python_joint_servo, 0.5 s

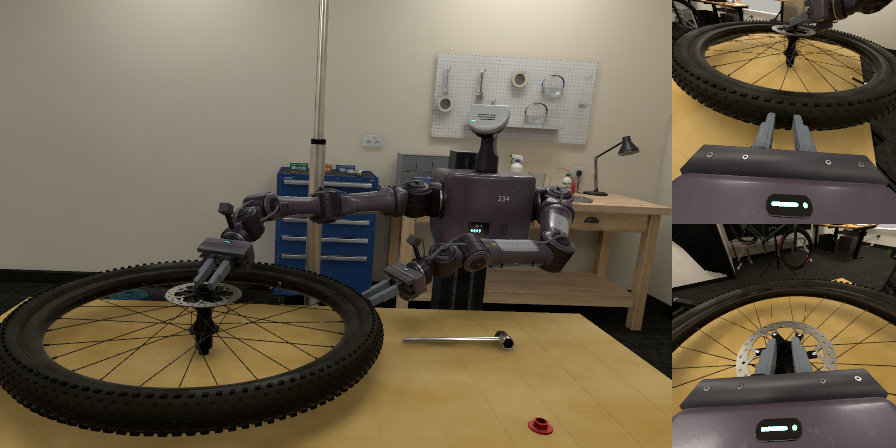R joints 72 74 -57 45 -33 4 -108, 644 -764 153, 87 -30 -40, -32 -95 0, 21. L joints 70 -19 -75 55 -24 -14 -115, 527 -408 89, 34 -86 -38, -93 -37 0, 25. Torso joints 610. Camera 1668 -570 491, -98 6 -20, 5 100 5
right.servo_j([1.249, 1.298, -0.995, 0.793, -0.575, 0.064, -1.877])
right.gripper.move(0.021)
left.servo_j([1.219, -0.338, -1.314, 0.960, -0.417, -0.248, -2.001])
left.gripper.move(0.025)
torso.move(0.610)

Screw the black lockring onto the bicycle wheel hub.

right.servo_j([1.242, 1.120, -0.987, 0.922, -0.432, -0.883, -1.537])
right.gripper.move(0.000)
left.servo_j([1.220, -0.345, -1.316, 0.950, -0.415, -0.245, -2.002])
